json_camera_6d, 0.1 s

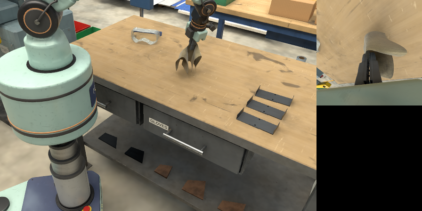R 141 -244 1306, -17 64 75, 53 70 -48, 2. Camera 875, 2 -80 -60
{"arm": {"position": [0.141, -0.244, 1.306], "rotation": [0.828, -0.322, 0.458, 0.535, 0.698, -0.476], "gripper": 0.002}}

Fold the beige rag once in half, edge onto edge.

{"arm": {"position": [0.141, -0.244, 1.307], "rotation": [0.829, -0.322, 0.458, 0.535, 0.698, -0.476], "gripper": 0.001}}
